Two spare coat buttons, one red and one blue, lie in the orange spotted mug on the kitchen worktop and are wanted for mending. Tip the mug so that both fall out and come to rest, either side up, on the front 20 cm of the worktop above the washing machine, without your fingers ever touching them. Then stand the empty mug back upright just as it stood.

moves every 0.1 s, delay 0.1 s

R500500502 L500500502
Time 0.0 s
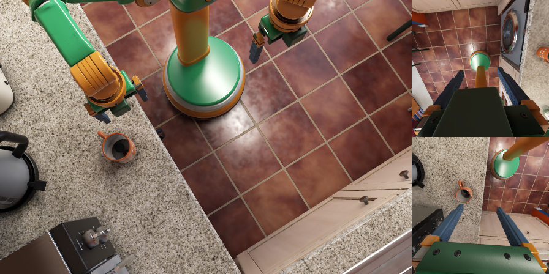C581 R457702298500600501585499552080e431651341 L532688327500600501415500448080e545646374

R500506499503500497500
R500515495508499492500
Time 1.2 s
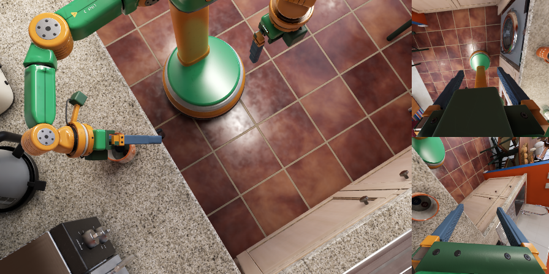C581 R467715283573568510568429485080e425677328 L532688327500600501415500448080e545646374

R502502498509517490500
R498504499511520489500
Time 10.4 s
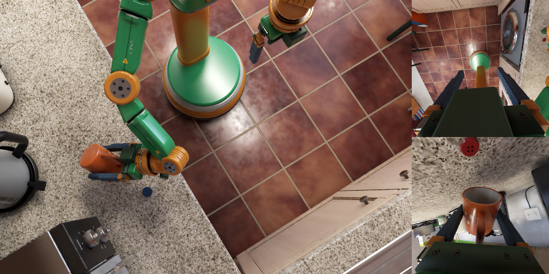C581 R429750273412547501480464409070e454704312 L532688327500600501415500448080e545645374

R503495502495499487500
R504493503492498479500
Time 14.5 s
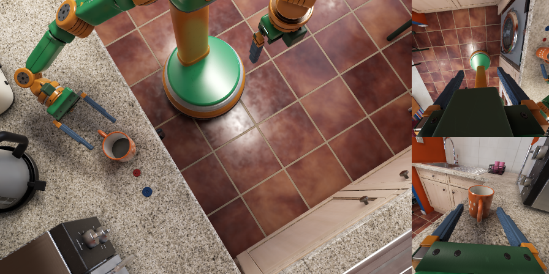C581 R430749292578521441439500421080e421717357 L531688327500600501415500448080e545646374

R487468513
R493475508
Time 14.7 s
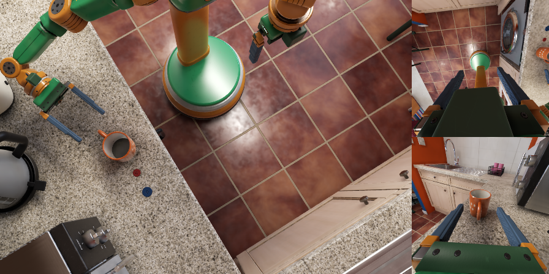C581 R425742296578521441439500420080e418713359 L531688327500600501415500448080e545646374

R498486504
R501495502
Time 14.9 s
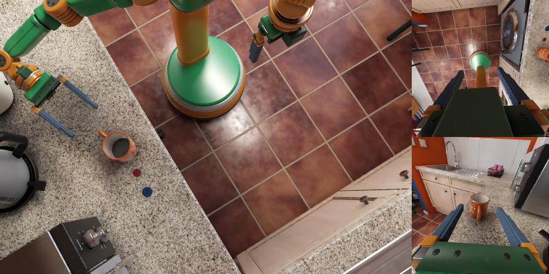C581 R423738297578522441440500420080e417710361 L531688327500600501415500448080e545646374

hold
hold
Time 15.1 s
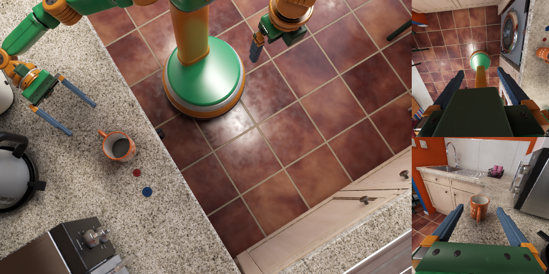C581 R423736298578521441440500420080e417710361 L532688327500600501415500448080e545646374

hold
hold
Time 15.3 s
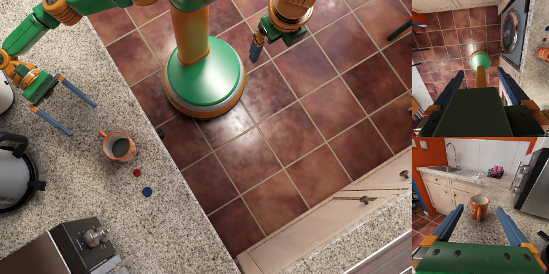C581 R423736298578521441440500420080e417710361 L531688327500600501415500448080e545646374

hold
hold
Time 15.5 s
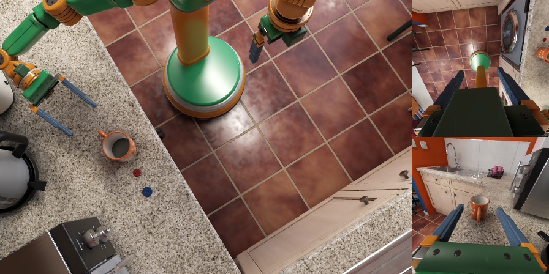C581 R423736298578521441440500420080e417710361 L531688327500600501415500448080e545646374

hold
hold
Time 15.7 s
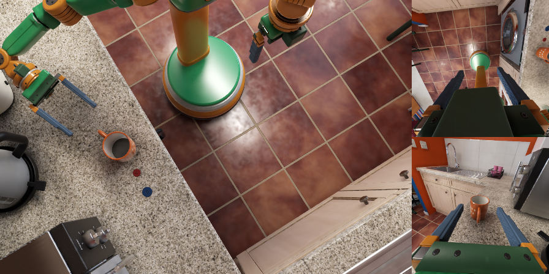C581 R423736298578521441440500420080e417710361 L531688327500600501415500448080e545646374

hold
hold
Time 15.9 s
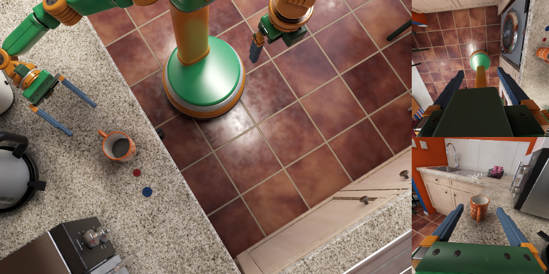C581 R423736298578521441440500420080e417710361 L531688327500600501415500448080e545646374

done
